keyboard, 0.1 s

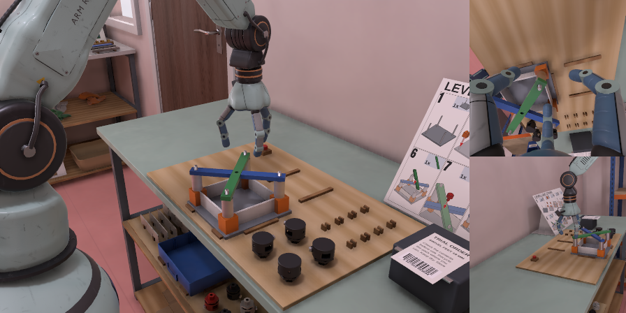R 24 393 913, 0 100 0, 98 0 -21, 84, tips 0 -56 147, 41 23 147, -41 23 147. Base. Camera 517, -1 42 91, 100 3 0

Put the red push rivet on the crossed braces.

> d3 f2 w12 x19 thumb 0 3 0 index -3 -2 0 middle 3 -2 0
